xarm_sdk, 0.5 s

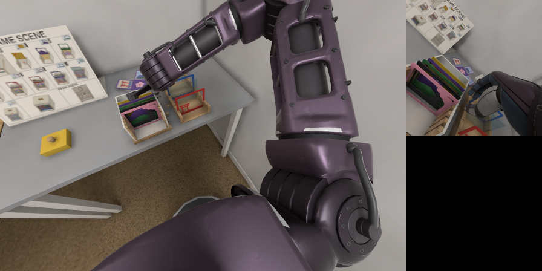R 534 -38 166, 21 -1 -98, 97 8 21, 16, tips 13 25 105, 20 54 106, 5 54 106, -8 34 56, -18 33 50. Base. Camera 114 -30 501, 48 -22 -85, -42 -91 0
arm.set_servo_cartesian([533.8, -38.4, 165.8, 167.8, 1.4, 94.2])
arm.set_gripper_position(169)
arm.move_thumb(12.9, 25.0, 104.8)
arm.move_index(20.2, 53.7, 105.6)
arm.move_middle(5.4, 53.7, 105.6)
arm.move_ring(-8.0, 33.8, 55.7)
arm.move_little(-17.8, 32.5, 49.8)
base.move(0.0, 0.0, 0.0)

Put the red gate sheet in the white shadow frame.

arm.set_servo_cartesian([537.1, -153.5, 151.6, 168.7, 0.3, 93.7])
arm.move_thumb(12.9, 25.1, 104.8)
arm.move_index(20.2, 53.5, 105.5)
arm.move_middle(5.8, 53.9, 106.2)
arm.move_ring(-8.0, 33.8, 55.9)
arm.move_little(-17.6, 32.5, 49.9)
base.move(-0.1, 0.1, 0.0)
